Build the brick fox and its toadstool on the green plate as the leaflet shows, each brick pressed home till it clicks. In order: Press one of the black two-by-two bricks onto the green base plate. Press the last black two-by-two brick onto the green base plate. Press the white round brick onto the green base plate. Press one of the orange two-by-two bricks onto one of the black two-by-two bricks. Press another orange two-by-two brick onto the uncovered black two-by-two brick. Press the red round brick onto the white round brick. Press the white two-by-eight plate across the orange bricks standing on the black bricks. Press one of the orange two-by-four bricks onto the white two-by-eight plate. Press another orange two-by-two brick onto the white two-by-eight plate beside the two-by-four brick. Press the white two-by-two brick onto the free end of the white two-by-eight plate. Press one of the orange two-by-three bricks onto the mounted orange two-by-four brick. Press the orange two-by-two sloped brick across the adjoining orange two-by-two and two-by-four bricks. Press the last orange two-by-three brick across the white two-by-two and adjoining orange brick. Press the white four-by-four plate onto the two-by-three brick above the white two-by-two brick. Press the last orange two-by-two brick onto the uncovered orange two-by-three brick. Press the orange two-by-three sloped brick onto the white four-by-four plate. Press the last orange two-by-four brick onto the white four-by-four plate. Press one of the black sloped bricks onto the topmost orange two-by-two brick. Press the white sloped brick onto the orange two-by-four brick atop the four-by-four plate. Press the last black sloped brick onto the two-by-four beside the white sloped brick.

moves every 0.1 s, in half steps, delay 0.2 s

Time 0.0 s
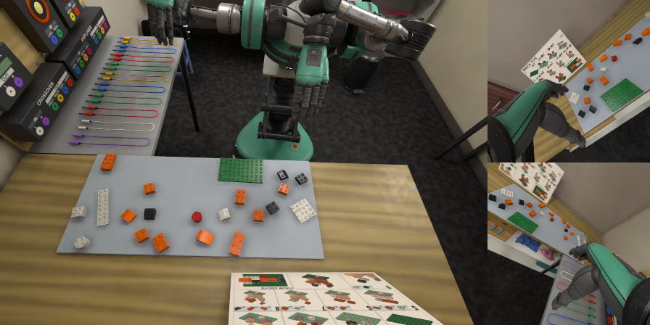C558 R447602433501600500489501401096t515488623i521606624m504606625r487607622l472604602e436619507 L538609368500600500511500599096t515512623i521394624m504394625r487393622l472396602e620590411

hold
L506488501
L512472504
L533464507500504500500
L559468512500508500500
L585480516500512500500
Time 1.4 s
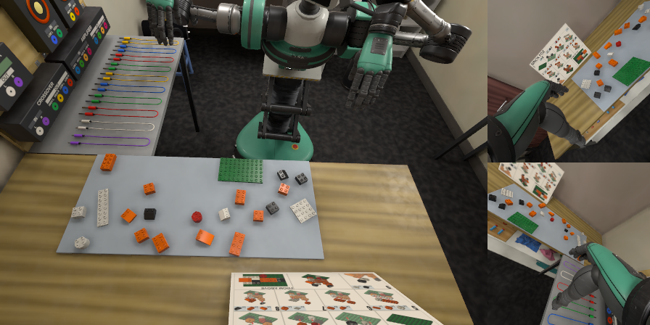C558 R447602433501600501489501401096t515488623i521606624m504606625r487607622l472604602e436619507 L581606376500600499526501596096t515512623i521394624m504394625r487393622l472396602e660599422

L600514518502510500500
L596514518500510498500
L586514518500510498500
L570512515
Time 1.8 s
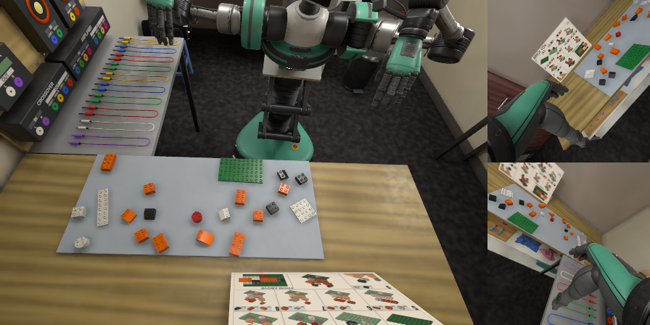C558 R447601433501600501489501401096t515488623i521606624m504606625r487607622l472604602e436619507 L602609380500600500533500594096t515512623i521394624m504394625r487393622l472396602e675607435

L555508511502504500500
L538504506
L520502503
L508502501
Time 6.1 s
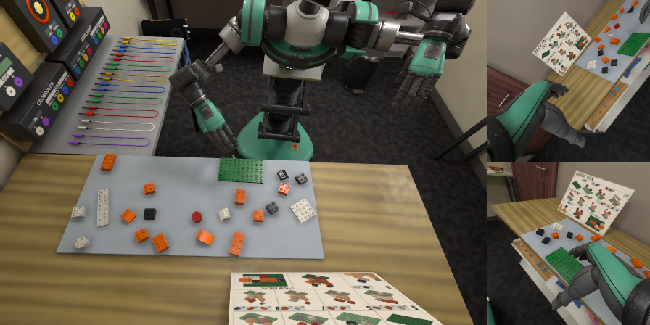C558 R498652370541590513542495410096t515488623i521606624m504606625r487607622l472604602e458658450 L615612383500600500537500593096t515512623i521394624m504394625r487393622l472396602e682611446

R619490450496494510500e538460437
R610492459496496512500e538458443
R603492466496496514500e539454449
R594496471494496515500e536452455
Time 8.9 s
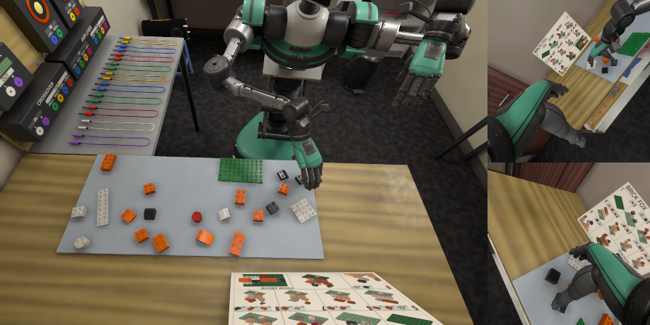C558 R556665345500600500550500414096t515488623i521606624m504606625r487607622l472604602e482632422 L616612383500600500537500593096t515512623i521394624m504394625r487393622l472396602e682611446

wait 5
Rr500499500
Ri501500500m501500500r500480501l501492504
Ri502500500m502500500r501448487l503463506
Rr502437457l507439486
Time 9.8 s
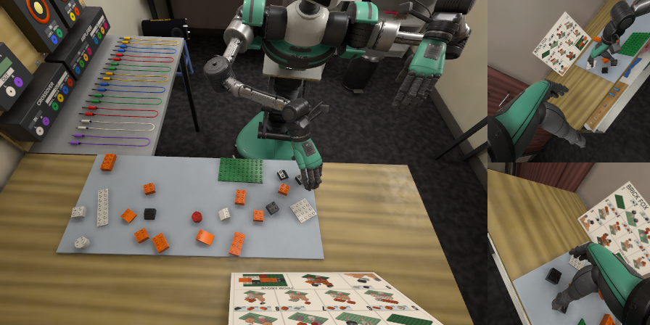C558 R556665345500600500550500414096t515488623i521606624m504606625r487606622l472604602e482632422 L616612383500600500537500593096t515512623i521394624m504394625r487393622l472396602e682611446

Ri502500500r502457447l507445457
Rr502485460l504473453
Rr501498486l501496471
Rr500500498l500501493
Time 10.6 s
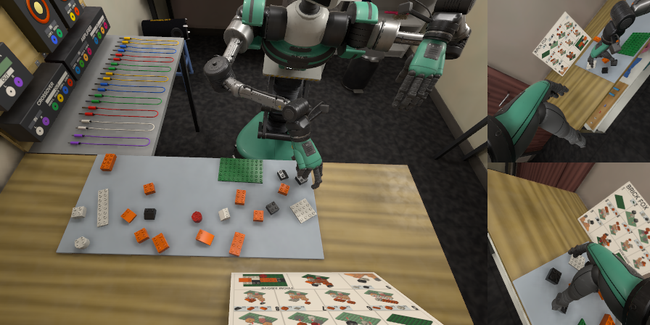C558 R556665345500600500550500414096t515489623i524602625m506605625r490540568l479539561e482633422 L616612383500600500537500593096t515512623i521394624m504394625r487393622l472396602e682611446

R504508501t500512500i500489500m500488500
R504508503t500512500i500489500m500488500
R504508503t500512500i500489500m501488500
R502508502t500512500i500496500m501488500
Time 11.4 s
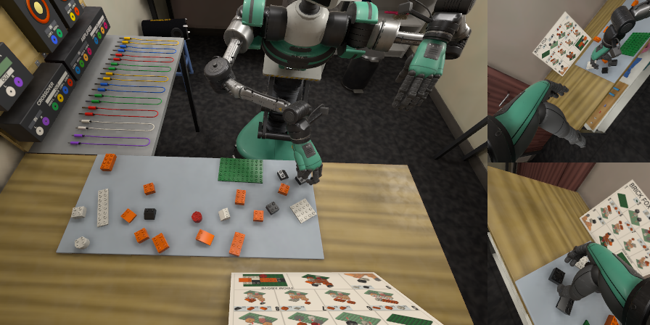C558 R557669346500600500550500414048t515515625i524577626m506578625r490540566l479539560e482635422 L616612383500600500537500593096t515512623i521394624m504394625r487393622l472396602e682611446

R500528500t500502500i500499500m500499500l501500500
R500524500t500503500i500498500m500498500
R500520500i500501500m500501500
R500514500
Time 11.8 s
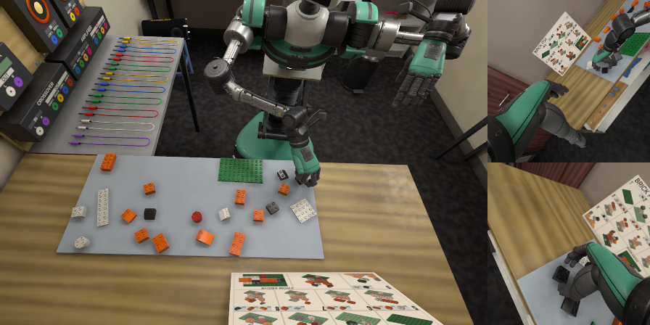C558 R557675345500600500550500414043t515517624i524575625m506575625r490540566l479539559e482636423 L616612383500600500537500593096t515512623i521394624m504394625r487393622l472396602e682611446

R500508500i500501500m500501500
hold
hold
hold
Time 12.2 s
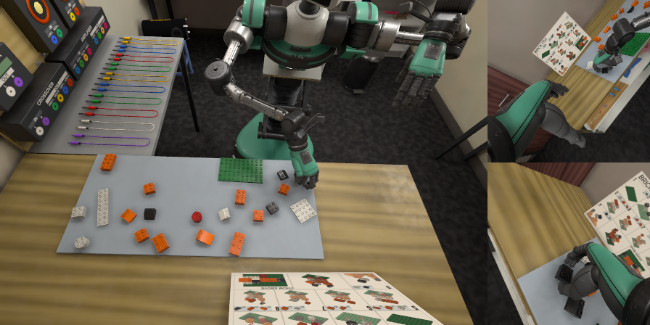C558 R557677345500600500550500414043t515518624i524576625m506576625r490540566l479539559e482638423 L616612383500600500537500593096t515512623i521394624m504394625r487393622l472396602e682611446

hold
R500500502t500503500i500497500m500498500
R500502502t500505500i500495500m500495500
R500502500i500495500
Rt500504500i500495500m500495500
Rt500504500i500495500m500495500
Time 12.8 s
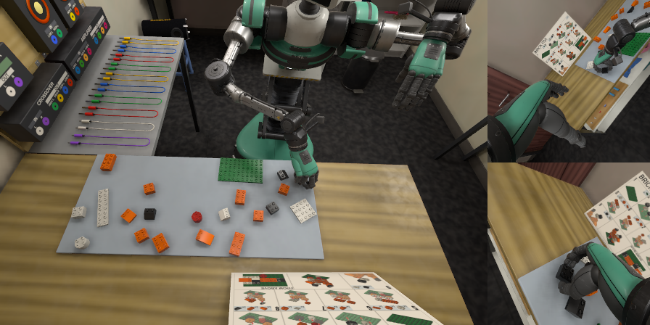C558 R557678345500600500550500414035t515522624i524572625m506572625r490540566l479539559e482638423 L616612383500600500537500593096t515512623i521394624m504394625r487393622l472396602e682611446

Rt500504500i500495500m500495500
Rt499504500i500495500m500495500
R500494502t500504499i500498499m500499499
R496480501500502500500t501514497i499495499m500495498r500501498l500500498
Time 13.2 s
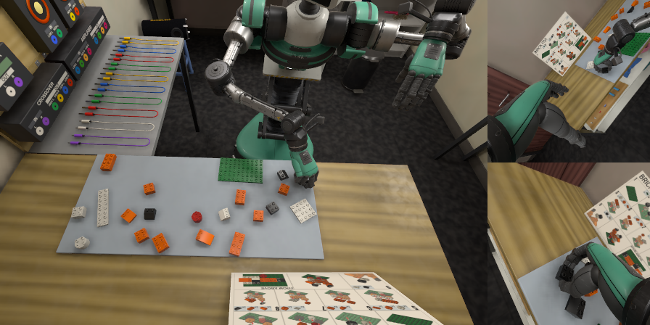C558 R557678345500600500550500414029t515523625i524567626m507567626r490540566l479539559e482638423 L616612383500600500537500593096t515512623i521394624m504394625r487393622l472396602e682611446

R489464502500504500500t502522493i498491497m499492496r500500497
R473454506500512500500t502523493i498489497m499490496l500500497
R456452509500522500500t502523493i499487496m499488496r500500497l501500497
R433460513500528500500r500500497
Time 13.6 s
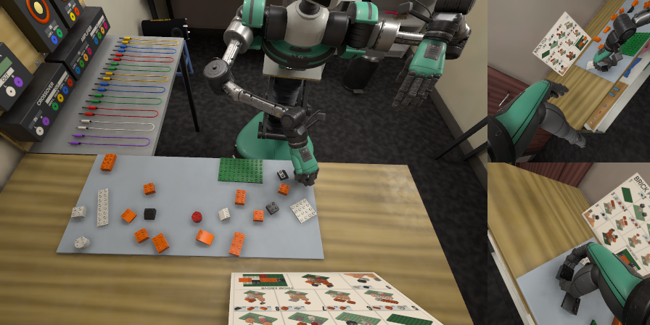C558 R554672346500600500547500412026t515526624i523568625m506568625r490540563l479539557e480635423 L616612383500600500537500593096t515512623i521394624m504394625r487393622l472396602e682611446

R416470517500532500500r500500497l501501498e443484525
R404482517500532500500i498488497m500489496r500500497l500500498e438488533
R404486519500530500500e442492535
R404492519502530500500r500501497l500500498e445496538
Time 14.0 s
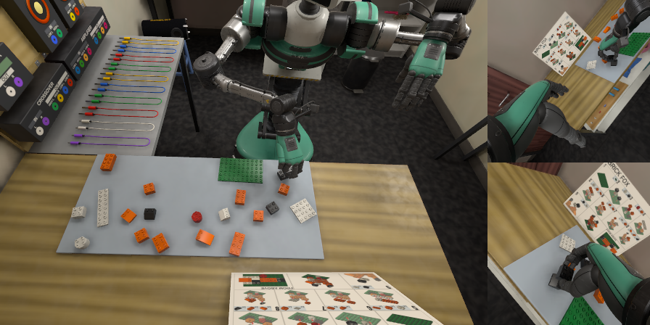C558 R538665349500600500526499404026t515526624i524567625m506567625r490540560l479540554e468633429 L616612383500600500537500593096t515512623i521394624m504394625r487393622l472396602e682611446

R408498518502532502500e452496537
R423510514500530502500
R442522511500526500500r499501499l500501499
R462532508502518500500
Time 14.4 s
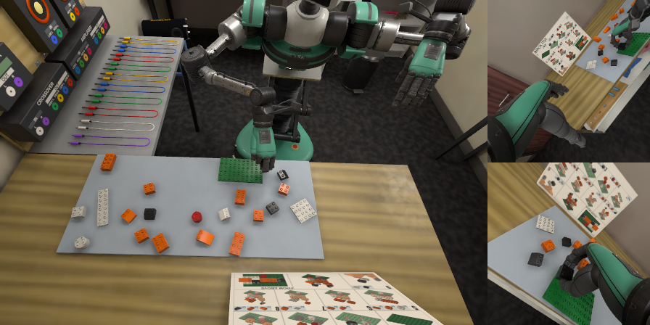C558 R519665352500600499504499400026t515526624i524567625m506567625r491541557l479540552e458632436 L616612383500600500537500593096t515512623i521394624m504394625r487393622l472396602e682611446

R479534505
R492526501r500501499l500501499
R498516500
hold
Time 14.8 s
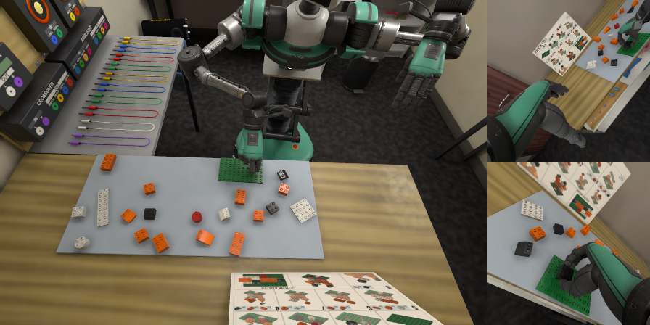C558 R513671353500600500496500400026t515526624i524567625m506567625r490541557l478541552e456635439 L616612383500600500537500593096t515512623i521394624m504394625r487393622l472396602e682611446

hold
hold
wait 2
R508506501498502498500
R512512502499504496500
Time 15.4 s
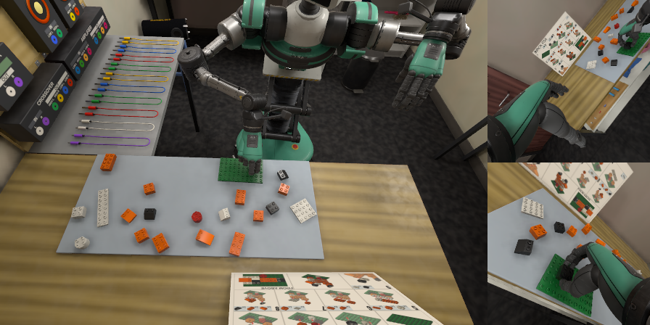C558 R514672353500600500496500400026t515526624i524567625m506567625r490542556l478541551e456635439 L616612383500600500537500593096t515512623i521394624m504394625r487393622l472396602e682611446

R510512502
R504506501
R500504500
R498504500
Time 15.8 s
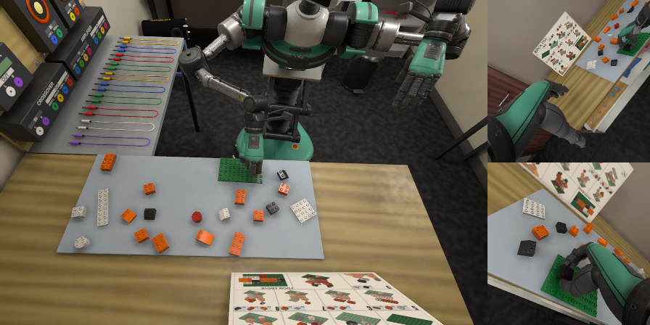C558 R515674354502600500495500400026t515526624i524567625m506567625r490542556l478541551e456636439 L616612383500600500537500593096t515512623i521394624m504394625r487393622l472396602e682611446

R498506500
R498506500
R500504500
hold
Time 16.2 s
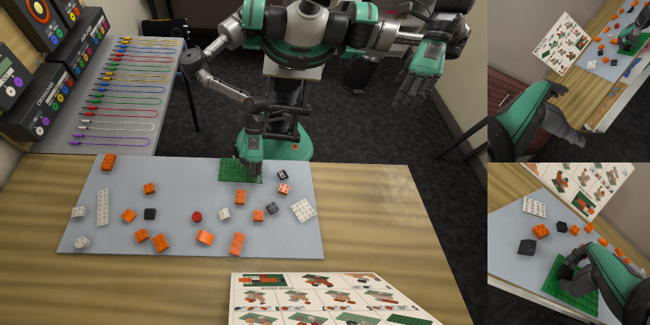C558 R515675353502600500495500400026t515526624i524567625m506567625r490542556l478541551e456637439 L616612383500600500537500593096t515512623i521394624m504394625r487393622l472396602e682611446

R500502500
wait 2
R500498500t502527490i498485495m499487495r500501500
R500494500t503528490m499486495
R498494498
R498496500500498500500t503528490
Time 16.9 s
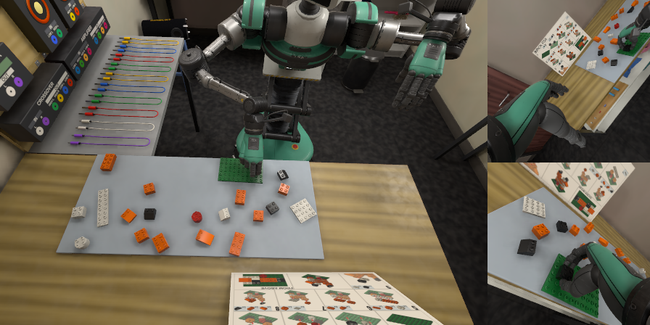C558 R515675353502600500495500400026t515526624i523567625m506567625r490543556l478541551e456637439 L616612383500600500537500593096t515512623i521394624m504394625r487393622l472396602e682611446

R498500500
R500506500
R500512500
R500518502
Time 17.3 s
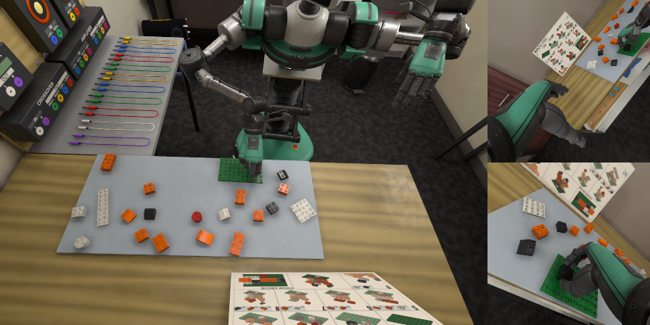C558 R515675353501600500496500400026t515526624i523567625m506567625r490543556l478541551e456637439 L616612383500600500537500593096t515512623i521394624m504394625r487393622l472396602e682611446

R498522502
R498526502 L500500500
R498524502
hold
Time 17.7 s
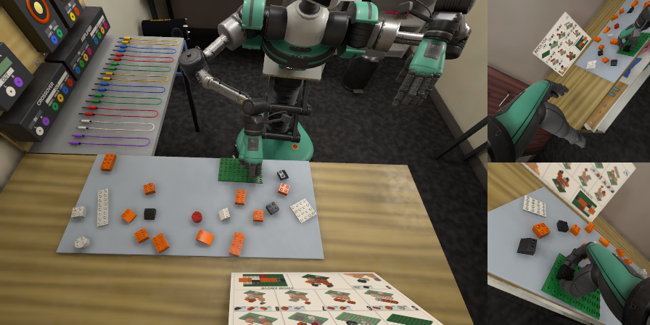C558 R515677353502600499496499400026t515526624i523567625m506567625r490543556l478541551e456638440 L616612383500600500537500593096t515512623i521394624m504394625r487393622l472396602e682611446

R498524502
hold
R498522502t502522493i499489497m500490496
R498512502t501508498i500496499m500496499
R500504500t500499500i500501500m500501500
R500500500t500499500i500501500e498492500
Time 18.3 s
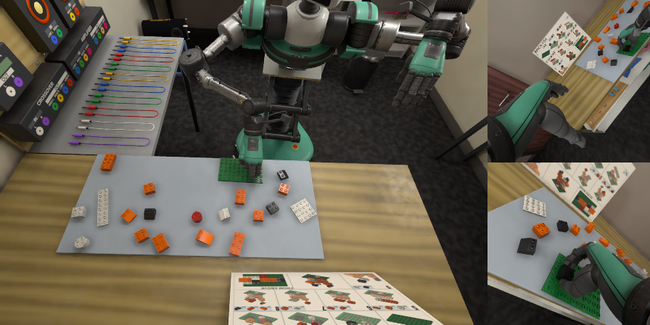C558 R515677353502600499496499400026t515526624i524567625m506567625r490543556l478541551e456638440 L616612383500600500537500593096t515512623i521394624m504394625r487393622l472396602e682611446

R500498500t500498500i500502500m500502500
R500496502t500498500i500502500m500502500
R500492502t500495500i500505500m500506500r500499501l500499501
R500480500t500494500i500506500m500506500r500498504l501498503
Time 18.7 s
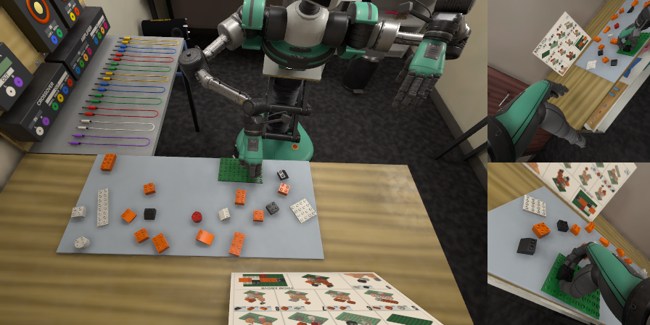C558 R515676353502600500495500400032t515523624i524570625m506570625r490543556l478541551e456637439 L616612383500600500537500593096t515512623i521394624m504394625r487393622l472396602e682611446

R500468500l500498505
R500452500t500498500r500499507
R500442500m500501500l500500502
R502448500r500500504l501500502
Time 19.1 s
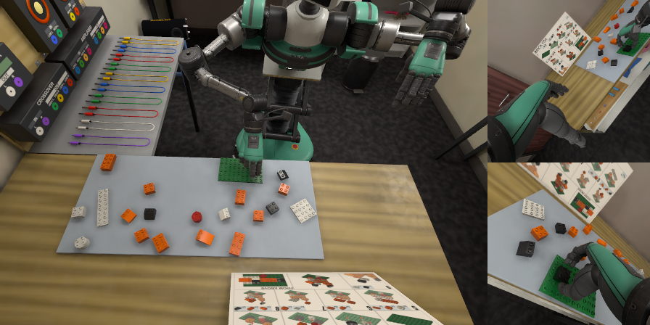C558 R515670353501600500495500400043t515518624i524575625m506575625r490541561l478539555e456634439 L616612383500600500537500593096t515512623i521394624m504394625r487393622l472396602e682611446

R500460502r500500502
R500476502r500500502
R500486500l500500502 L500500500
hold
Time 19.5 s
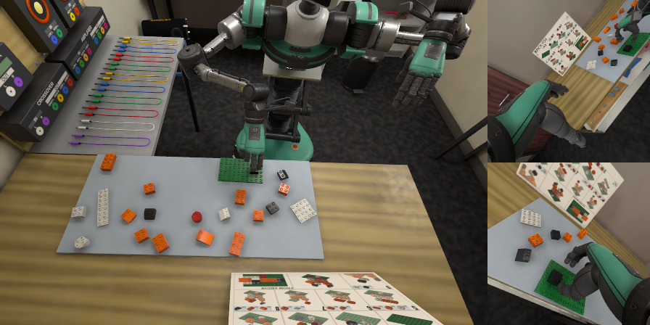C558 R515661353501600500496500400043t515518624i524575625m506576625r490540566l479539557e456632438 L616612383500600500537500593096t515512623i521394624m504394625r487393622l472396602e682611446

Rl500500502
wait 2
R500496500 L500496502
R500486502498500500500e503496505 L500486502498500500500e500492502
R500472502e509492508 L499472504e498482502
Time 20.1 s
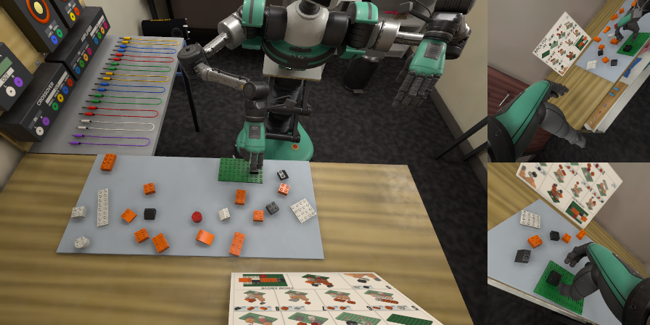C558 R515661353501600500496500400043t515518624i524575625m506576625r490541566l479539559e457631437 L616612383500600500537500593096t515512623i521394624m504394625r487393622l472396602e682611446

R499458504e515482510 L501460504e498470502
R499454504e517474509 L501456504e496464501
R500446502e517468509 L500448502e492460497
R500448500e517466507 L500446500e490460496
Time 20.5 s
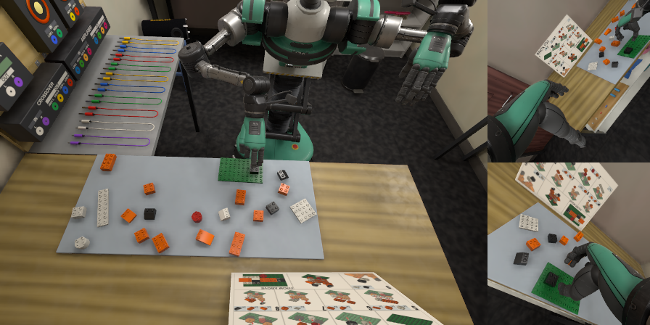C558 R515652354502600499496499400043t515518624i524575625m506576625r490541566l479539559e459628439 L616604383500600499537501593096t515512623i521394624m504394625r487393622l472396602e682605446

R500454500e515464508 L498452500500500500500e494462499
R500460500e513464510 L500458500e495462503
R500458500e513464508 L500458502e495462503
R500460500e513466508 L500460500e495462503
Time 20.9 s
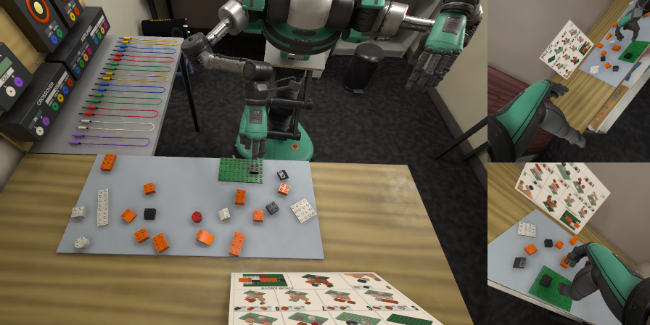C558 R515643354502600499496499400043t515518624i524575625m506576625r490541566l479539559e462620441 L616594384500600499537501593096t515512623i521394624m504394625r487393622l472396602e680597445

R500464500e513466510 L500464500e497464506
R500462500e513462510 L500462500e497462506
R500456500e513460508 L500454500e493458503
R500458502e513462508 L500456500e494460501
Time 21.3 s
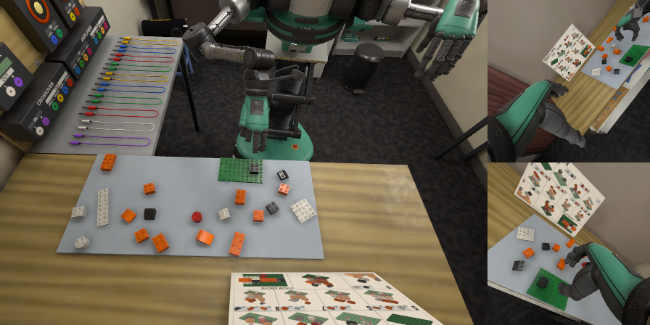C558 R515635353502600499496499400043t515518624i524575625m506576625r490541566l479539559e465612443 L616586384500600499537501593096t515512623i521394624m504394625r487393622l472396602e679589446

R500458502e513462508 L500458500e494462501
R500458500e513462506 L500456498e494460501
R500460500e514464504 L500458498e494462501
R500462500e514466504 L498462498e494466499
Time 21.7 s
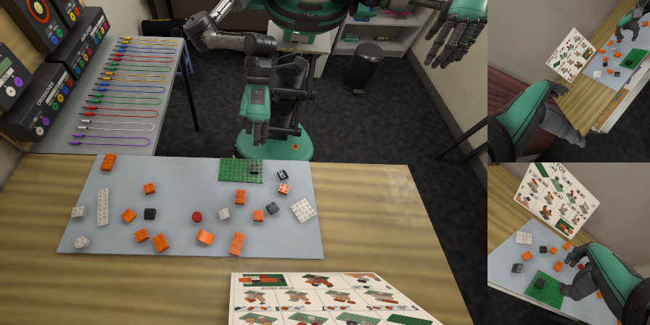C558 R515624353502600499496499400043t515518624i524575625m506576625r490541566l479539559e468604444 L616575383500600499537501593096t515512623i521394624m504394625r487393622l472396602e678580446

R500464500e513466506 L498464500e494466501
R500462500e515464505 L500460500e494464501
R500464500502500500500e515466506 L500464500e494464501
R500472500e515472506 L500470498e496470501
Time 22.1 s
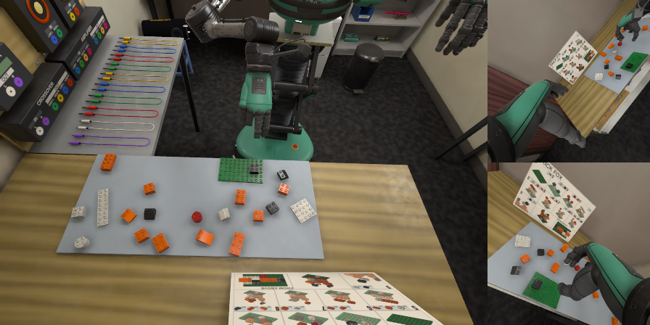C558 R515617353502600499496499400043t515518624i524575625m506576625r490541566l479539559e471597445 L616568383500600500537501593096t515512623i521394624m504394625r487393622l472396602e676573446

R500484500e514488504 L500482498
Re510502502 L500494498502500500500e495498495
Le491508491
hold
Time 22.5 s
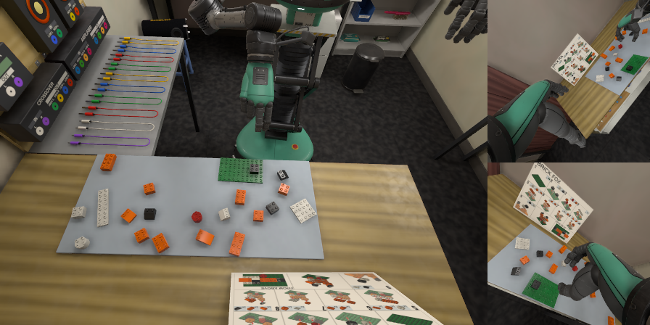C558 R515612353501600500496500400043t515518624i524575625m506576625r490541566l479539559e474594446 L616563383500600500537501593096t515512623i521394624m504394625r487393622l472396602e676569446

hold
hold
hold
B503498501
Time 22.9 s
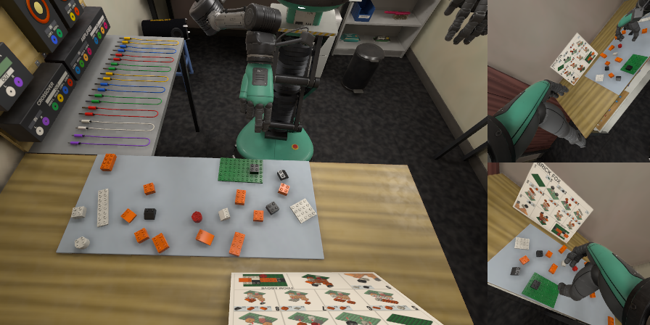C558 R515613353501600500496500400043t515518624i524575625m506576625r490541566l479539559e474594446 L616563383500600500537500593096t515512623i521394624m504394625r487393622l472396602e675570446

B507494502
B513490503
B518486503
B523482504
